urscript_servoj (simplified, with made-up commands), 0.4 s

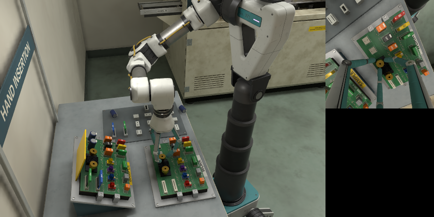R joints 53 18 -68 99 -125 102 148, 416 49 64, 2 1 -100, -21 98 0, 31, tips 0 -22 199, 19 11 199, -19 11 199. Torso joints 483. Base. Camera 758 748 892, -35 -71 -61, -89 45 -1
servoj([0.9197, 0.3223, -1.1847, 1.7356, -2.1851, 1.7735, 2.5820])
rq_move(210)
set_thumb([0.000, -0.022, 0.199])
set_index([0.019, 0.011, 0.199])
set_middle([-0.019, 0.011, 0.199])
set_torso([0.483])
set_base([0.000, 0.000, 0.0000])

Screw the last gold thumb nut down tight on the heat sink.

servoj([1.0372, 0.3454, -1.3296, 1.7241, -2.0829, 1.6711, 1.7421])
rq_move(209)
set_base([0.000, 0.000, 0.0001])
